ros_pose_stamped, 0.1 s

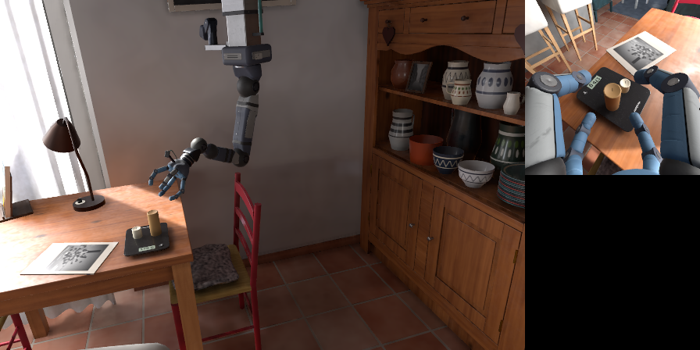R 34 548 191, 5 86 -51, 68 -40 -61, 82, tips 0 -49 146, 49 0 147, 0 49 147, -49 0 147. Base. Camera -1176 1401 788, 58 -73 -37, -79 -61 -6
pose: {position: {x: 0.0343, y: 0.5476, z: 0.1909}, orientation: {x: -0.812, y: -0.308, z: -0.204, w: 0.453}}
gripper: {position: 0.0823}
thumb: {thumb_x: 0.0000, thumb_y: -0.0488, thumb_z: 0.1463}
index: {index_x: 0.0492, index_y: 0.0000, index_z: 0.1466}
middle: {middle_x: 0.0004, middle_y: 0.0495, middle_z: 0.1468}
ring: {ring_x: -0.0493, ring_y: 0.0000, ring_z: 0.1466}
base: {forward: 0.0000, left: 0.0000, turn_left: 0.000}

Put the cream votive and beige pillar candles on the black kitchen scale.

finished: true
